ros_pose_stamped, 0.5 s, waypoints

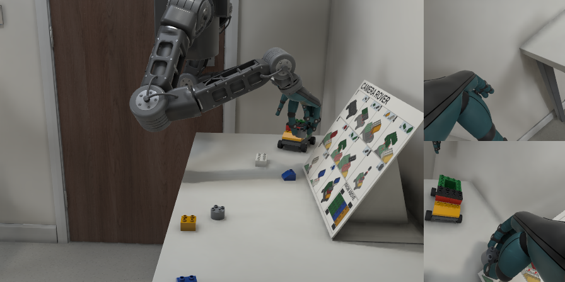R 388 -290 114, -1 0 -100, 80 59 -1, 26, tips 15 25 124, 24 66 125, 6 67 125, -10 42 61. L 360 232 41, 1 0 -100, -100 0 -1, 96, tips 15 12 123, 21 -106 124, 4 -106 125, -13 -107 122. Base. Camera 359 -1556 449, -17 94 -29, 98 18 1
right_pose: {position: {x: 0.3878, y: -0.2905, z: 0.1136}, orientation: {x: -0.451, y: -0.893, z: 0.005, w: 0.006}}
right_gripper: {position: 0.0262}
right_thumb: {thumb_x: 0.0152, thumb_y: 0.0254, thumb_z: 0.1243}
right_index: {index_x: 0.0242, index_y: 0.0662, index_z: 0.1253}
right_middle: {middle_x: 0.0063, middle_y: 0.0670, middle_z: 0.1254}
right_ring: {ring_x: -0.0100, ring_y: 0.0415, ring_z: 0.0611}
left_pose: {position: {x: 0.3604, y: 0.2316, z: 0.0409}, orientation: {x: -0.708, y: 0.706, z: -0.001, w: 0.004}}
left_gripper: {position: 0.0960}
left_thumb: {thumb_x: 0.0150, thumb_y: 0.0120, thumb_z: 0.1231}
left_index: {index_x: 0.0211, index_y: -0.1057, index_z: 0.1242}
left_middle: {middle_x: 0.0040, middle_y: -0.1062, middle_z: 0.1253}
left_ring: {ring_x: -0.0126, ring_y: -0.1069, ring_z: 0.1215}
base: {forward: 0.0000, left: 0.0000, turn_left: 0.000}

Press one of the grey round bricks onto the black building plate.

right_pose: {position: {x: 0.3810, y: -0.1547, z: 0.1215}, orientation: {x: -0.240, y: -0.971, z: 0.000, w: 0.005}}
right_gripper: {position: 0.0114}
right_thumb: {thumb_x: 0.0151, thumb_y: 0.0310, thumb_z: 0.1235}
right_index: {index_x: 0.0236, index_y: 0.0631, index_z: 0.1245}
right_middle: {middle_x: 0.0063, middle_y: 0.0651, middle_z: 0.1241}
right_ring: {ring_x: -0.0100, ring_y: 0.0416, ring_z: 0.0611}
left_pose: {position: {x: 0.3605, y: 0.2317, z: 0.0409}, orientation: {x: -0.708, y: 0.706, z: -0.001, w: 0.003}}
base: {forward: 0.0001, left: 0.0000, turn_left: 0.000}
